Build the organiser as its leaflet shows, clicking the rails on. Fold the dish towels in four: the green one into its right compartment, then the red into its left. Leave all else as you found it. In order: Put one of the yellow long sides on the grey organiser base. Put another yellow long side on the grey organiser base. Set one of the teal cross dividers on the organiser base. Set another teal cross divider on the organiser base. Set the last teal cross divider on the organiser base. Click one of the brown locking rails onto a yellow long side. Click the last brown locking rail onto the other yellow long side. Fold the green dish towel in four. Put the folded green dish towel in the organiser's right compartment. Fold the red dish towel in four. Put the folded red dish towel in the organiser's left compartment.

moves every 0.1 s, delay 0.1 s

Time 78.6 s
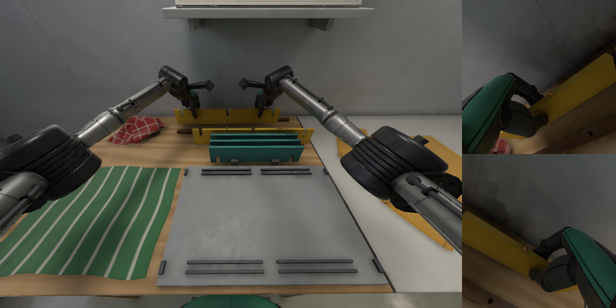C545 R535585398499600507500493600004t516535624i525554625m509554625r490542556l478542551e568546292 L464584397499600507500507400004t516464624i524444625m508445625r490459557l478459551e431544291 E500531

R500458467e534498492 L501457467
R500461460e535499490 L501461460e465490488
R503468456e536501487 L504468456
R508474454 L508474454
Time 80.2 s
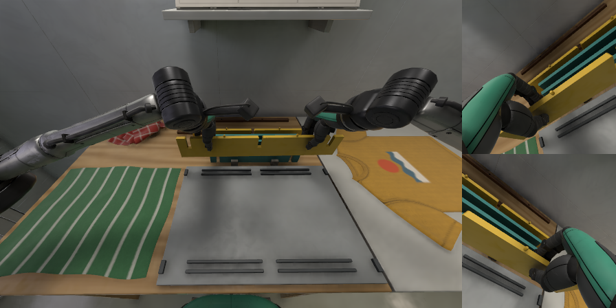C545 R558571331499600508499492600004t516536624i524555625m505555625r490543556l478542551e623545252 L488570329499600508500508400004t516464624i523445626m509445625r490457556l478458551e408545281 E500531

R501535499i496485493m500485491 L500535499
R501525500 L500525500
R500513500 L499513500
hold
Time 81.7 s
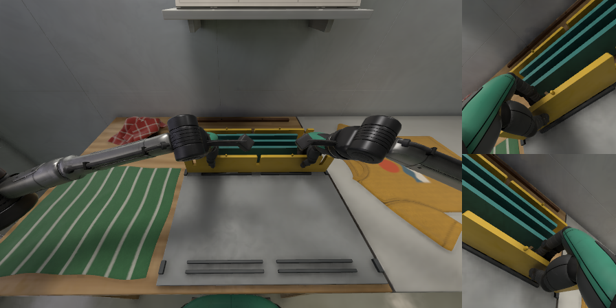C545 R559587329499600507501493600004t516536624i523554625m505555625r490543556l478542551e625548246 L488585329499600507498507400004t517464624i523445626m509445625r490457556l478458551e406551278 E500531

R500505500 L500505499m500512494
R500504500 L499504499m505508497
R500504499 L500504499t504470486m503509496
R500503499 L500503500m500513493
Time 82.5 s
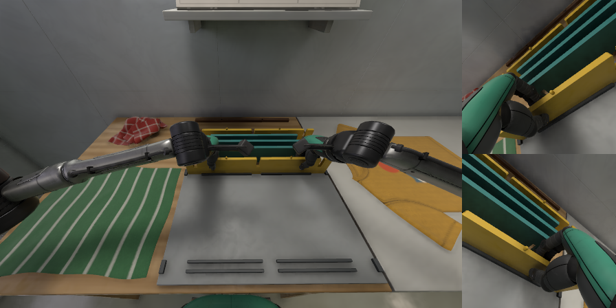C545 R559589330500600508502492600004t516536624i525554625m505555625r490543556l478542551e625549247 L488588330499600508498508400004t517463624i523444626m507445625r490457556l478458551e406553278 E500531

hold
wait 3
Rt500518493i497491496m500490495 Lt501482493i499510496m498508496
Rt500503499i499498499m500498499 Lt500497499i500502499m500502499
Rt500499500i500501500m500501500 Lt500501500i500499500m500499500
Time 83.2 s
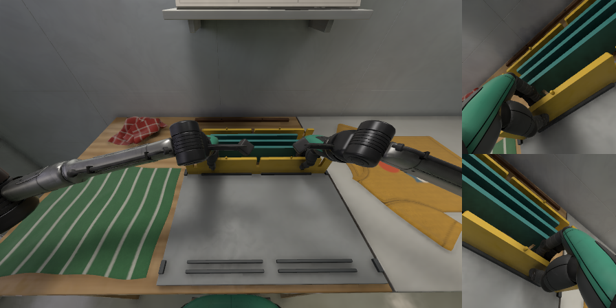C545 R559589329500600507502493600005t516535624i525554625m504555625r490543556l478542551e625549246 L488588329499600507498507400004t517464624i523444626m507444625r490457556l478458551e406552278 E500531

Rt500499500i500502500m500502500 Lt500501500i499498500m501498500
Rt500499500i500502500m500502500 Lt500501500i499498500m500498500
Rt500498500i500502500m500502500 Lt500502500i499498500m500498500
Rt500493500i500509500m500507500r500498502l500499502 Lt500507500i500493500m500493500r500501502l500501502
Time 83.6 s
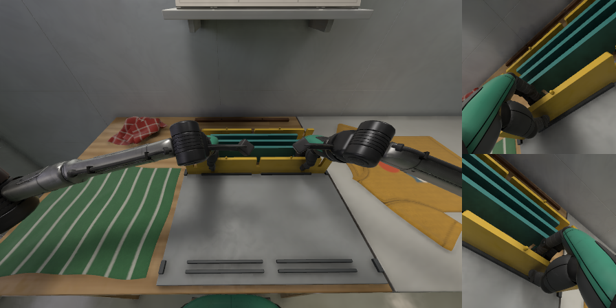C545 R559589329500600507502493600010t516533624i525557626m504557625r490543556l478542551e625549246 L488588329499600507498507400009t516466624i522442626m507442625r490457556l478458551e406553278 E500531

Rt500490500i499512500m501511500r500499504l501498503 Lt499511500i501489500m500489500r500501504l500501503
Rt500494500r500497504l501498505 Lt499508500m499491500l501502506
Rr500499505 Lt499503500r500501506l501501503
Rm501502500r500500504 Ll500500502
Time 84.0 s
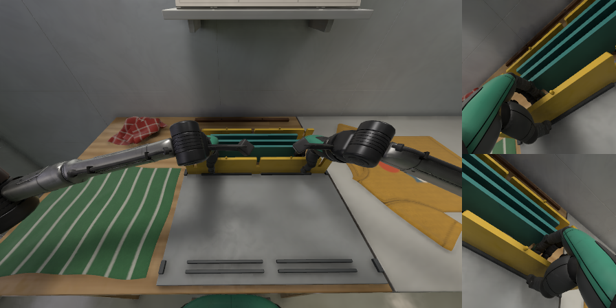C545 R559589329500600507502493600029t516524624i524568626m505568625r490540560l479539555e625549246 L488588329499600507498507400029t516476624i523431626m507432625r490458560l478460555e406553278 E500531

Rr500500504l500500502 Lr500501505l500500502
Rt499500500r500500502 Lr500500502
Rr500500502l500500502 Lr500500502
R500496500r500500502 L500496500l500500501
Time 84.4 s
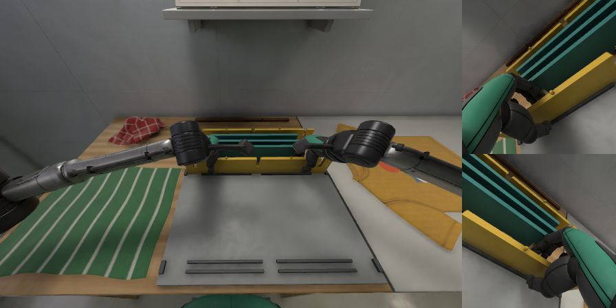C545 R559589329500600507502493600030t515524624i524569626m506569625r490540564l478539558e625549246 L488588329499600507498507400030t515476624i523430626m506431625r490459565l478460558e406553278 E500531

R500487500 L500487500
R500474500l501500501 L500475500
R500461499 L500463501l501501501
R501456504 L498459508i501501500
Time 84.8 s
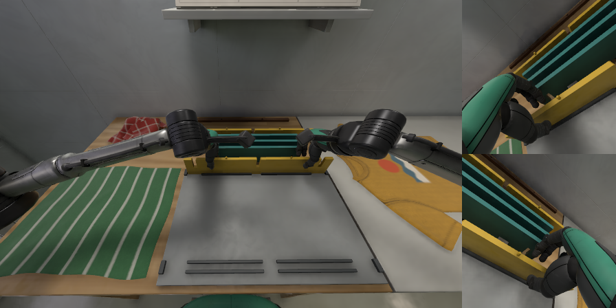C545 R559582329500600507502493600030t515524624i524569626m506569625r490540566l479539559e625548247 L488581329499600507498507400030t515475624i523430626m506431625r490459566l478460558e407551278 E500531

R504462518 L496467522
R506473533499499500500t500501500i500499500m500499500 L493480535t500499500m500501500e505487507
R508487543 L491491544500499500500e506491506
R508496548500499500500t500502500i500498500 L491497548i500501500e508495506
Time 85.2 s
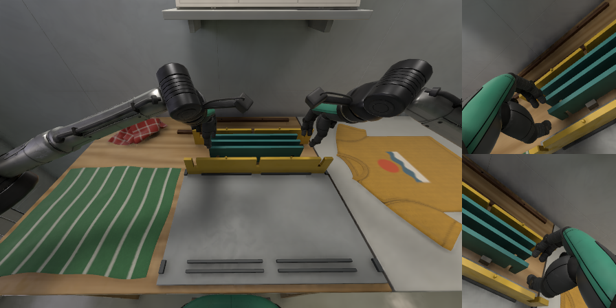C545 R561568339500600506501494600029t515525624i524569626m506569625r490540566l479539560e622547254 L486569340499600507498507400029t515475624i524431626m506431625r490459566l479461559e409545282 E500531

R509499550t500501500i500499500 L491500548e510497506
R509502548501499500500t500501500m500499500 L491503546501499500500t500499500m500501500e511498507
R509509545 L490508544
R507517537 L492516536
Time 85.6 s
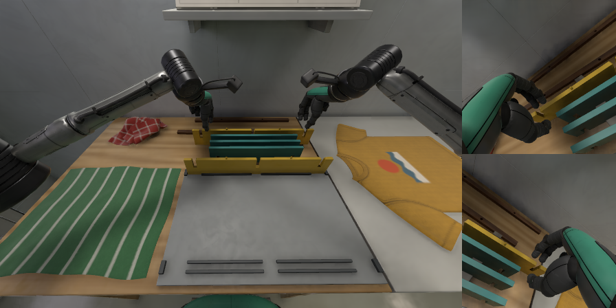C545 R565568358499600506499494600027t515526624i524567626m506568625r490540566l479539560e614549265 L482569359499600507500507400027t515474624i524432626m506432625r490459566l479461559e413543284 E500531

R504522521 L496521520
R502521506 L499520505
R501512499 L500511499
hold
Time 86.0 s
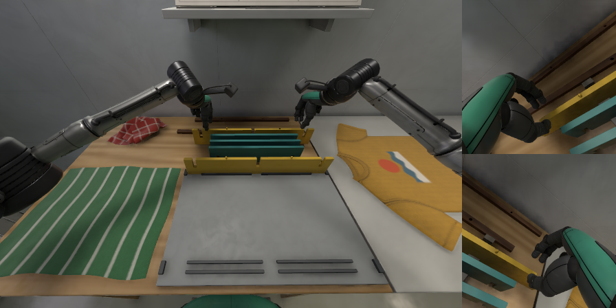C545 R566576366499600506499494600026t515526624i524567626m506567625r490540566l479539560e610552269 L481577367499600507500507400026t515474624i524432626m506433625r490459566l479461559e416546285 E500531

R500500499
hold
hold
R500505500t500501500i500499500 L500504499i500501500
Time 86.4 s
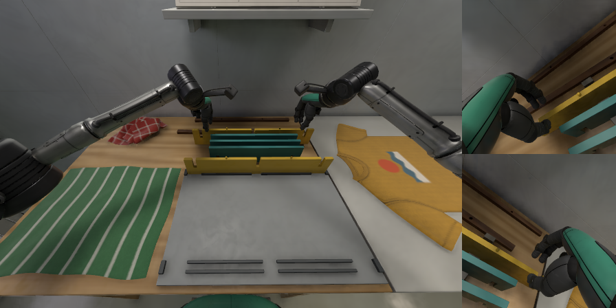C545 R566577366499600507499493600026t515526624i524567626m506567625r490540566l479539560e610552268 L481577367499600507500507400026t515474624i524432626m506433625r490459566l479461559e416546285 E500531

R500510500t501500500e502500498 L500510498499499499500
R500516500t500505499i499497499m500497499r500500499 L499515498t500499500m500501500
R500517500t500501500i500499500m500499500r500499500 L499517499
R500517500r500499500 L500517499
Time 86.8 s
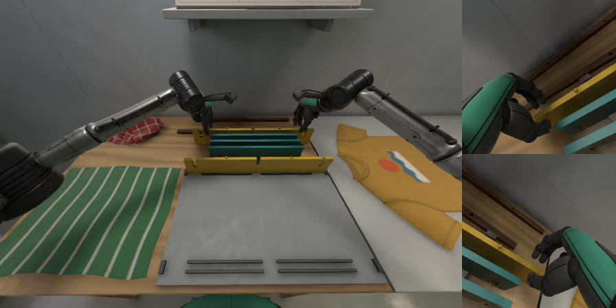C545 R566581366499600507500493600022t515529624i524565625m506566625r490540566l479539560e611552267 L480581366500600507501507400025t516473624i524433626m506433625r490459566l479461559e416548285 E500531

R500514500i500501500r500500501 L500515499
R500512500r500501500 L500511500
R500509499 L500508500
R500504500 L500504500
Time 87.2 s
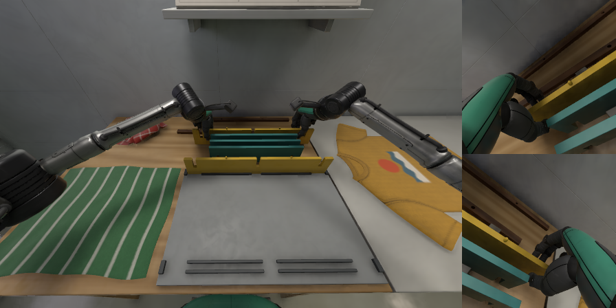C545 R566587366499600507500493600023t515528624i524566625m506566625r490540566l479539560e611555266 L480587366500600506501506400024t516473624i524433626m506434625r490459566l479461559e415551284 E500531

hold
hold
Rt500503500i500498500m500497500 Lt499498500i500505500m500503500
Rt500505500i500496500m500495500 Lt499495500i500507500m500505500
Rm500495500 Li500507499m500505500
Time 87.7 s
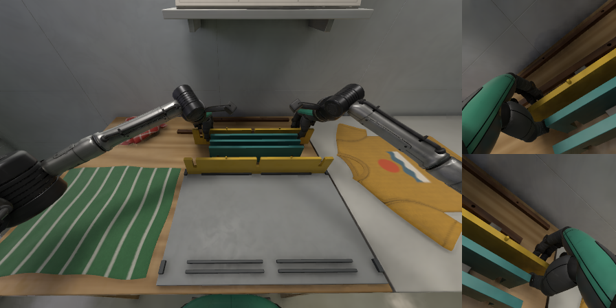C545 R566588366499600507500493600022t515528624i524566625m506566625r490540566l479539560e611555266 L480588366500600506501506400023t515472624i524434626m506434625r490459566l479461559e415551284 E500531

Rt500504500i500496500m500495500 Lt500495500i500507499m500505500
Rt500504500i500496500m500495500 Lt500496500i500506500m500505500
Rt500504500i500496500m500495500 Lt500496500i500505500m500506500
Rt500504500i500496500m500495500 Lt500495500i499501500m500506500
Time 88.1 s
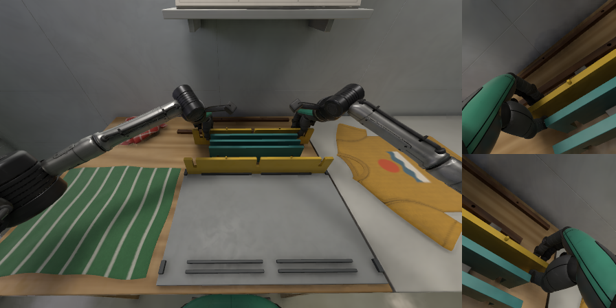C545 R566588366499600507500493600011t515534624i524560625m506559625r490540566l479539560e611555266 L480588366500600507501507400010t515467624i524443626m506441626r490459566l479461559e415551284 E500531

Rt500499500i500496500m500500499 Lt500500499m500506500
Ri500495500m500500499 Lt501493498i499505498m500503498
Rt500507498i500498499m500496498 Lt502481493i498511496m499508495r500500497l500500498
Rt502520493i499494497m500490496r500500498l500500498 Lt503469487i497515494m499512492
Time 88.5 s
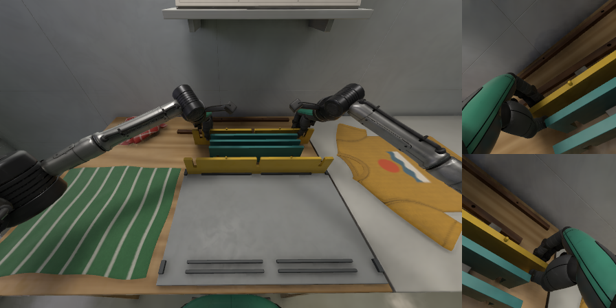C545 R566588366499600507500493600009t515533625i524556626m506557625r490540566l479539560e611555266 L480588366500600507501507400007t515467625i524445625m507445626r490459566l479461559e415551284 E500531

Rt503530488i497489495m499486494r500500497 Lt504468485i496515493m499513492r500500497l501500497
Rt504532485i497487494m498485492r500500497l500500497 Lt504469486i496516493m498514492r500500497
Rt504530486m498484492r500500497 Lr500500497l501499498
Ri497486494r500500497l501501498 Lr500500497l500500498
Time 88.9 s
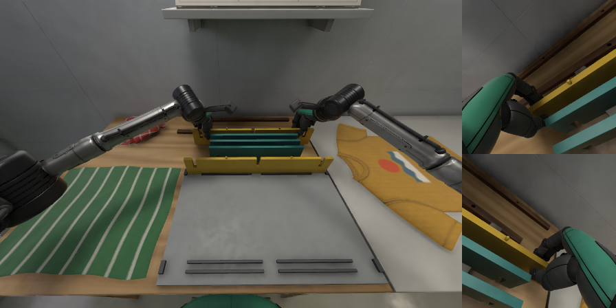C545 R566588366499600507499493600004t515537624i523556625m505556625r490540564l479539557e611555266 L480588366500600506501506400004t515464624i522445625m507445625r490460563l479461556e415551284 E500531

Rr500500497l501501498 Lr500500497l500500498
Rt504530486m505484491r500500497l500501498
Lt504470486r500499497l500499498
Rr500501497l500500498
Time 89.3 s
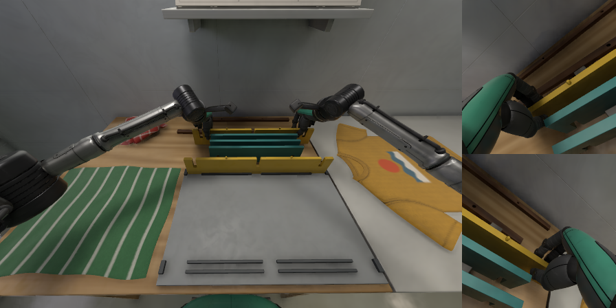C545 R566588366499600507499493600004t514537624i522556625m500556625r490540560l479540554e611555266 L481588366500600506501506400004t514464624i522445625m503445625r491460559l479461553e416551284 E500531

R501497499 L500498499
R501489499t504529486m505483490l500501498 L499489499r499499499l500499499e499492501
R501478500t503529486r499501498 L499478500
R500464500 L499464500
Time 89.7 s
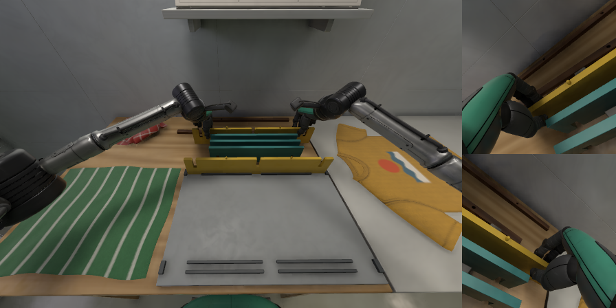C545 R566586366499600507499493600004t515537624i522556625m502556625r490541557l479541552e611555266 L481586366500600507501507400004t514464624i522445625m503445625r490458557l479459552e415550284 E500531

R500455498 L500456499t503470487r500499499l500499499
R500451494 L500451494
R501456486 L500456486
R501471471 L500471471e488488496
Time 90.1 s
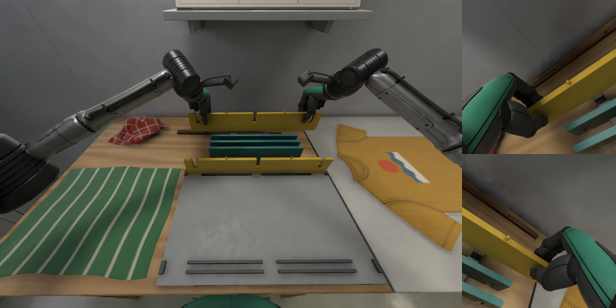C545 R566568365499600507499493600004t515537624i522556625m503556625r490542556l478542552e610550269 L481568365500600507501507400004t514464624i522445625m503445625r490457556l478458551e416544286 E500531

R501487458 L500487458
R501497451e526494468 L500496451
R502499449t501529487r500501500l500500499 L500499449
R502501449 L500500449
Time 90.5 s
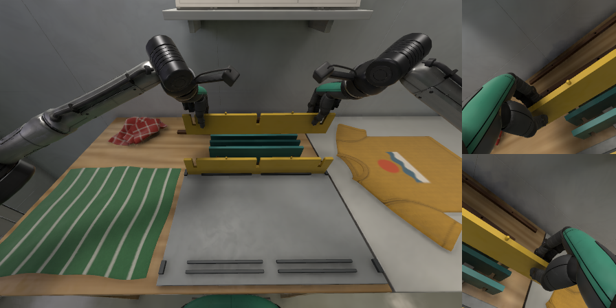C545 R566563348499600508499492600004t515537624i522556625m503556625r490542556l478542552e618547261 L481563348500600507501507400004t514464624i522445625m503445625r490457556l478458551e409542283 E500531

R501501451 L500500451
R501500460 L499500460e489499492
R501500471 L499500470e492498495
R501501484 L499501484t502470487i498517493e496499497
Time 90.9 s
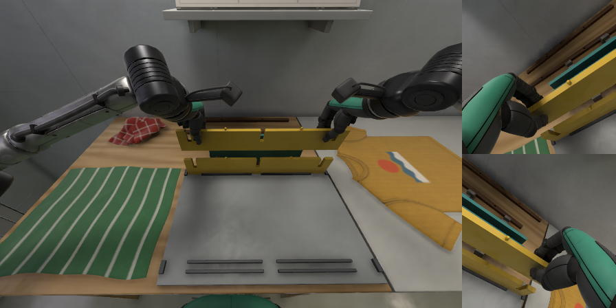C545 R567563330499600508499492600004t515537624i522556625m503556625r490543556l478542551e626542247 L481563330500600508501508400004t514464624i522445625m503445625r490457556l478458551e404543279 E500531

hold
hold
hold
L500500499500500500500 B499500500
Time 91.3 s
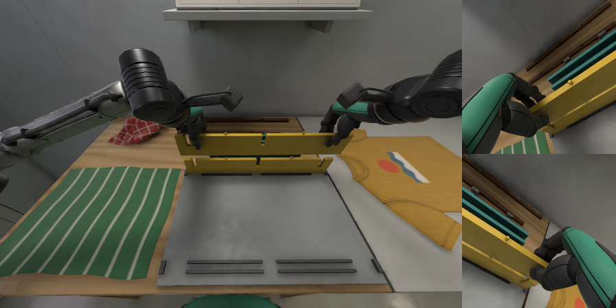C545 R567563327499600507499493600004t515537624i522556625m503556625r490543556l478542551e628540243 L481563327500600507501507400004t515465625i527446626m503446625r490457556l478458551e403542278 E500531

Rt500529487m502482490 Lt500469486i492517492 B493500500
R500499499 B482500500
R500498497501500500500 B468499500
B456499500
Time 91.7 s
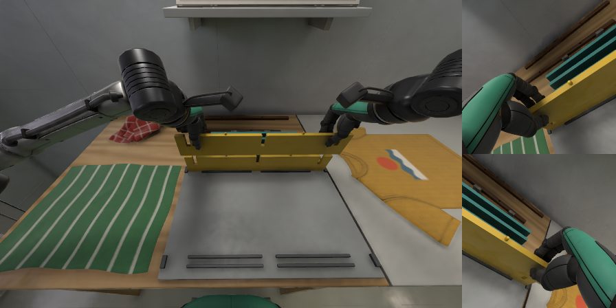C545 R567563327499600506499494600004t515537624i522556625m504556625r490543556l478542551e628540243 L481563327500600506501506400004t515465625i526446626m503446625r490457556l478458551e403542278 E500532

B447499500
B440499500
B435499500
Li494518491m502514492 B434499500
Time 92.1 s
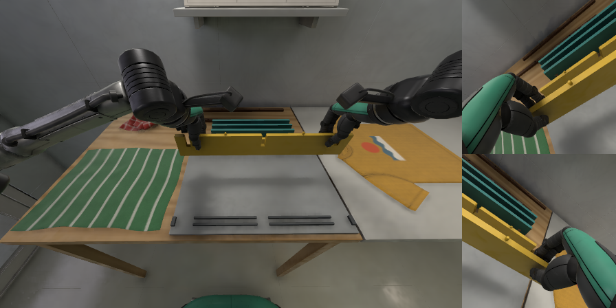C545 R567563327499600507499493600004t514537624i522556625m504556625r490543556l478542551e628540246 L481563327500600507501507400004t515465625i525446626m503446625r490457556l478458551e403542281 E500531

B436499500
B441499500
Rt499528487 Lm504516491 B449499499
B460500499
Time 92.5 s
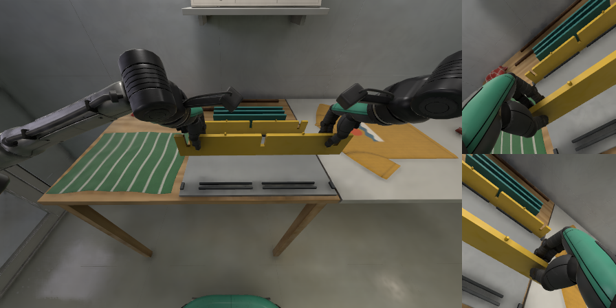C545 R567563327499600508499492600004t515537624i522556625m504556625r490543556l478542551e628540246 L481563327500600507501507400004t514465624i524446625m501446625r490457556l478458551e403543281 E500531

Lt501469486i495518491m503515491 B472500500
Lm501512493 B486500500
hold
hold
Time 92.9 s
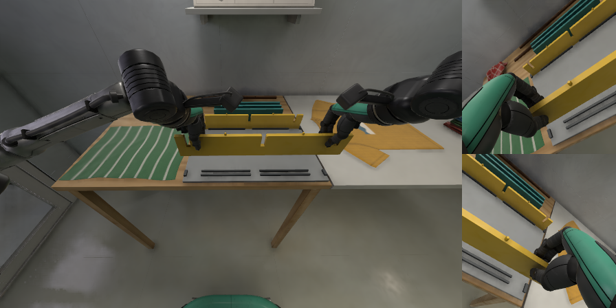C545 R567563327499600508499492600004t514537624i522556625m504556625r490543556l478542551e628540244 L481563327500600507501507400004t514465624i523446625m505446625r490457556l478458551e403543279 E500531

Lm500511495
hold
hold
Rt498528487m501481489 Lm499509495
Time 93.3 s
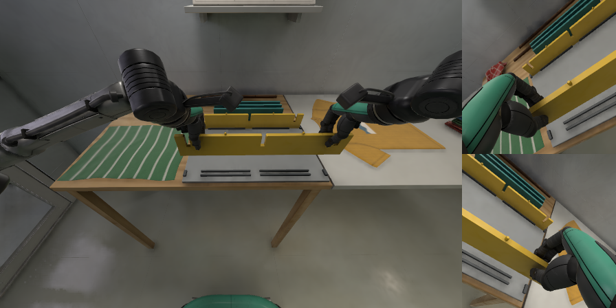C545 R567563327499600507499493600004t514537624i522556625m504556625r490543556l478542551e628540243 L481563327500600507501507400004t514465624i523446625m507446625r490457556l478458551e403543278 E500531

hold
hold
Rm500483490
hold
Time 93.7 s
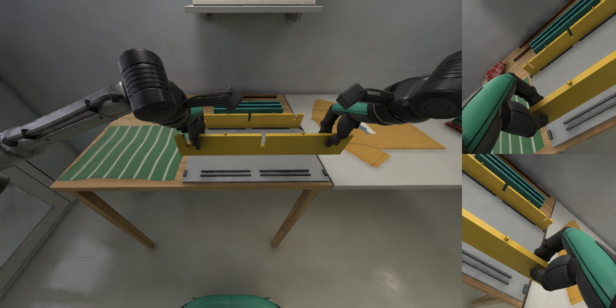C545 R567563327499600507499493600004t514537624i522556625m505556625r490543556l478542551e628540243 L481563327500600507501507400004t514465624i523446625m508446625r490457556l478458551e403542277 E500531

R499501500 L499501500
R498507503m501481488 L497506502
R497515504 L496513504
R498523503 L497523503
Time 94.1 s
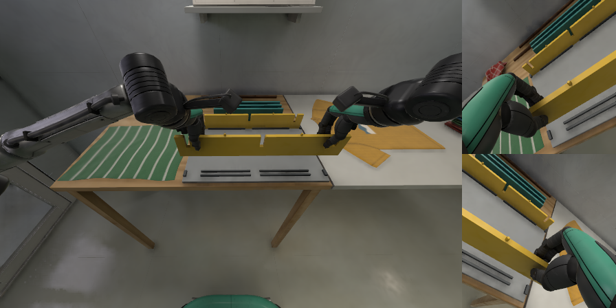C545 R566565328499600507499493600004t513537624i522556625m505556625r490543556l478542551e628540244 L481565328500600507501507400004t514465624i522446625m508445625r490457556l478458551e402543277 E500531

R499530501m499483490 L499531501
R500533500 L500534499
R500532499500500501500i499487495m498484491 L500532499
R500526499m497485492 L500526500
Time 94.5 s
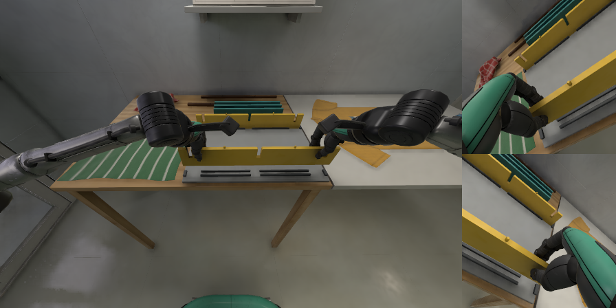C545 R565578328499600507500493600004t513536624i522555625m508555625r490543556l478542551e628543242 L480577328500600507501507400004t514465624i522446625m508445625r490457556l478458551e401548275 E500531

R500518500 L500518500
R500508500 Lt503469486i497518492
Rt501529487m498484490 L499502499
hold
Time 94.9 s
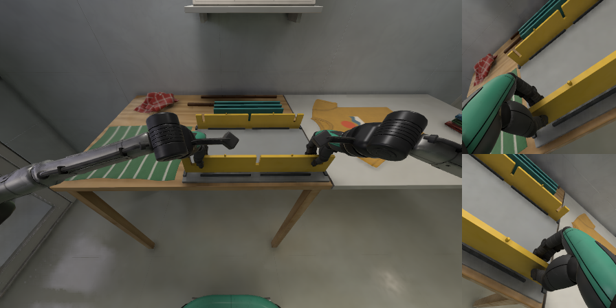C545 R565584328498600507500493600004t513536624i524555625m506555625r490543556l478542551e628544241 L480583328500600507501507400004t514465624i525446626m508445625r490457556l478458551e401551273 E500531

Li494519490m498510495
Rm495486493
hold
R500500500500500499500t502529487m497484491 L500501501499501500500i496518491
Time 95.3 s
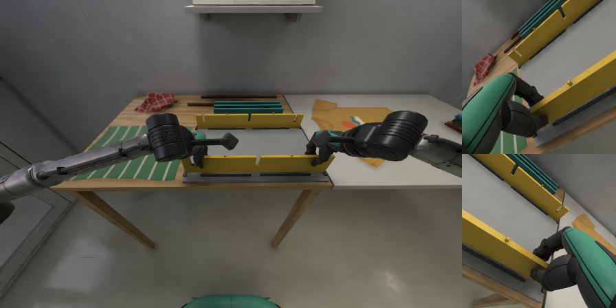C545 R565584328498600507500493600004t513536624i524555625m505556625r490543556l478542551e628544241 L480584328500600507501507400004t514465624i523446625m507445625r490457556l478458551e400551273 E500531

R500501500499500499500i497487494m502481488 L499502503498501500500
R500502500498500499500 L499504502
R499503500m498484491 L500504501499501499500t503469485i491519490e498498499
R499504500 L500505500
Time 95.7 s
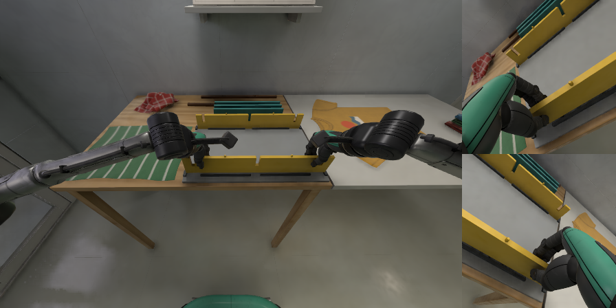C545 R566585328500600505500495600004t513536624i524555625m505555624r490543556l478542551e627545241 L480585329500600505501505400004t515465625i528447625m507446625r490457556l478458551e401551273 E500531

R500504500500500500500 L500504500
R500504499 L500504500
R500504499 L500504500
R500505500 L500504499
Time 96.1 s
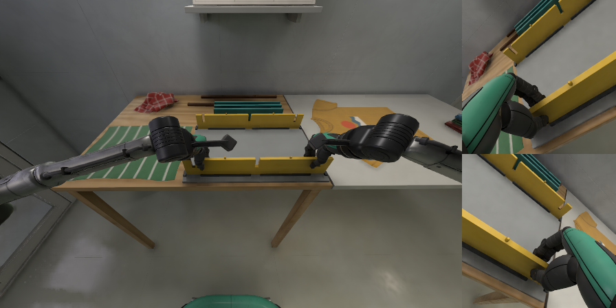C545 R565587328500600505500495600004t513536624i524555625m506555625r490543556l478542551e627545242 L480587329501600505501505400004t515465624i526446625m507446625r490457556l478458551e400551273 E500531

R500505500 L500504499
Rt503529487m499483491 L500503500
hold
Lt504469486i493520490m498509496
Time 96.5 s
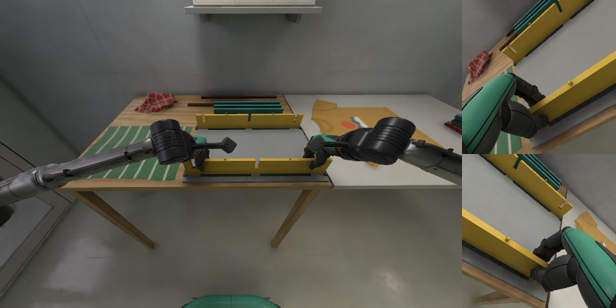C545 R565588329500600506500494600004t513536624i524555625m505555625r490543556l478542551e627546242 L480588329501600505501505400004t515465624i526446625m507446625r490457556l478458551e400552273 E500531

R500500500t504529487m500482490 L500500500
hold
Lt506469486i495519491m499510495
L499500500
hold
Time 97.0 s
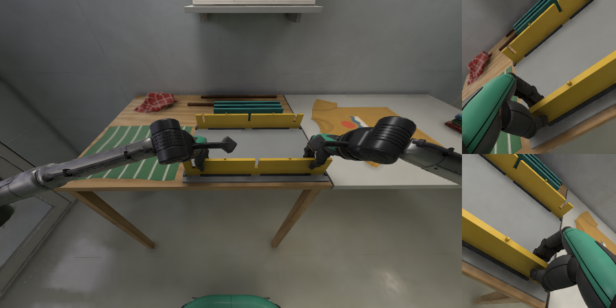C545 R565588328500600505500495600004t514536624i524555625m506555625r490543556l478542551e627546242 L480588329501600505500505400004t514465624i524446625m506446625r490457556l478458551e400552273 E500531

Li492521490m500511495
Rt502517494i498492497m500490495 Lt502482494i494512495m500506497
Rt500502500i500499500m500499500 Lt500498500i500501500m499501500
Rt500499500i500501500m500501500 Lt500501500i501499500m499499500
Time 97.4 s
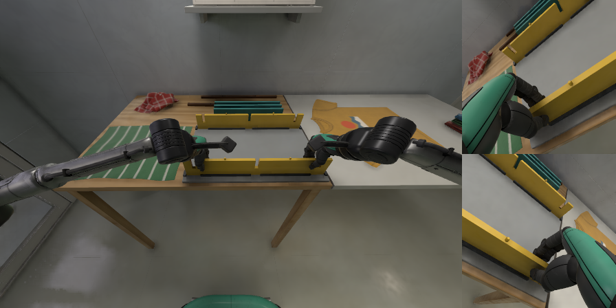C545 R565588328500600505500495600004t514536624i524555625m506555625r490543556l478542551e627546242 L480588329501600505500505400004t515465624i525446625m507446625r490457556l478458551e400552273 E500531

Rt500499500i500502500m499502500 Lt500501500i502498500m500498500
Rt500499499i500502499m500502499 Lt500501499i501498499m500497499
Rt500498500i500503500m500502500 Lt500502499i501498499
Rt501493499i500508500m500508500r500498502l500499501 Lt500507499i500490499m500492500r500502502l500501501
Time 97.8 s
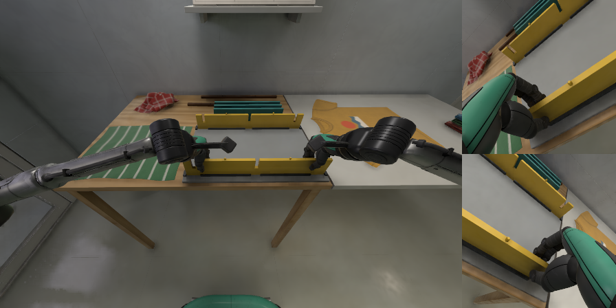C545 R565588328500600505500495600009t514533625i524558625m506558625r490543556l478542551e627546242 L480588329501600505500505400009t515468625i527444625m506444625r490457556l478458551e400552272 E500531

Rt501491500i500510501m500511501r500498506l501498506 Lt500509500i500487500m500488501r500502506l501502505
Ri500508500m500509500r500500505l500499504 Lt500506501i498490501r500500505l500502504
Rr500500503l500499503 Li497495500r500500503l501502504
Rr500500502l500500502 Li497499500r500500502l501502503
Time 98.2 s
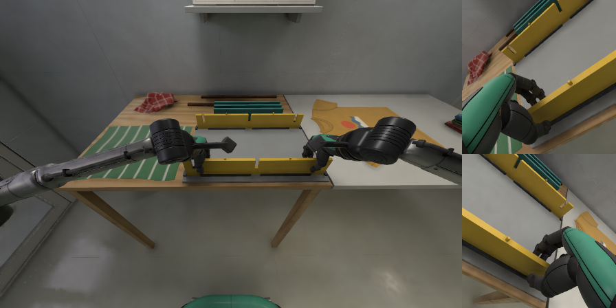C545 R565588328500600505500495600027t514525624i524567625m506568625r490541561l478540555e627546242 L480588329501600505500505400029t515476624i527432625m506432625r490459561l478460555e400552272 E500531

Rr500500502 Lr500500502l501501503
Rr500500502l501500502 Lt500499500r500500502
Rr500500502 Lr500500502
R500491500r500500502l501500502 L500491499r500500502l500500501
R500473500 L500474500
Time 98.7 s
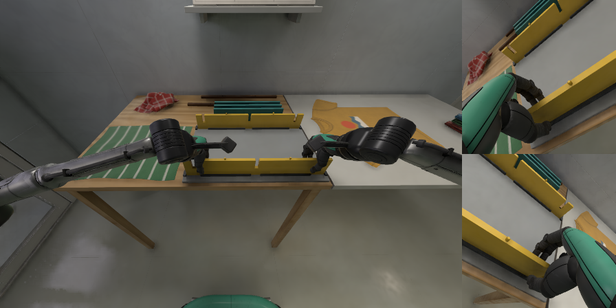C545 R565588328500600505500495600030t514524624i524569625m506569625r490541564l478539558e627546242 L480588329501600505500505400030t515476625i524431625m506431626r490459564l479462558e400552272 E500531

R500457499r500499501 L500459500r500501501l500499501
R500451499r500499501 L500453500r500501501
R500460499 L500461500
R500479500 L500479500
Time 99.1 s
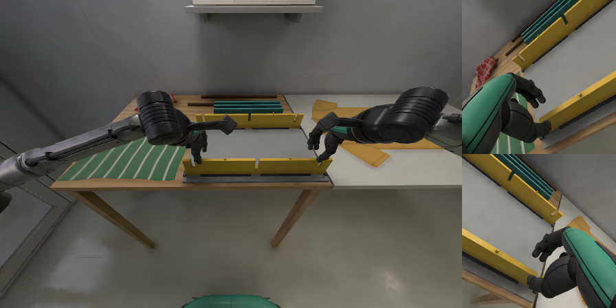C545 R565573328500600505500495600030t514524624i524569625m506569625r490540566l479540559e627543244 L480574329501600505500505400030t515476625i524431625m506431626r490460566l479461559e401547275 E500531

hold
hold
hold
hold
